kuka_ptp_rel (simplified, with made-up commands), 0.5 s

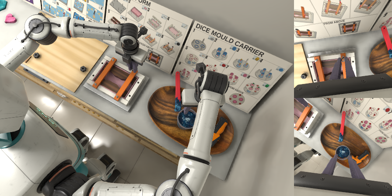R joints 129 47 -126 77 -65 91 -17, 515 -364 212, 0 -1 -100, 63 -78 0, 45. L joints 101 -3 -105 53 109 -85 64, 543 -23 100, -1 0 -100, 18 -98 0, 14. Torso joints 382. Base. Camera 239 -361 962, 25 21 -94, 64 -77 0

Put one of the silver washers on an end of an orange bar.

R: PTP_REL {A1 -0.01, A2 -0.02, A3 0.00, A4 -0.09, A5 0.02, A6 0.03, A7 -0.07}
L: PTP_REL {A1 -0.61, A2 -0.79, A3 -0.54, A4 -1.24, A5 0.05, A6 0.49, A7 -0.49}
L: GRIP(11.5)
